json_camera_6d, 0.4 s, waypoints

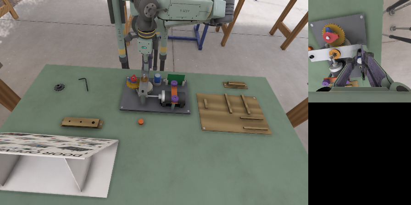R -33 -165 696, -3 60 80, 19 -78 59, 9. Base. Camera 1411, 4 -60 -80
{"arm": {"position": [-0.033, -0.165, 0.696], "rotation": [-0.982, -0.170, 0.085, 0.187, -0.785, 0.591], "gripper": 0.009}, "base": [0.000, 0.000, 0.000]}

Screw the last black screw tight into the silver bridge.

{"arm": {"position": [-0.036, -0.162, 0.692], "rotation": [-0.469, -0.721, 0.510, 0.883, -0.362, 0.299], "gripper": 0.000}, "base": [0.000, 0.000, 0.000]}
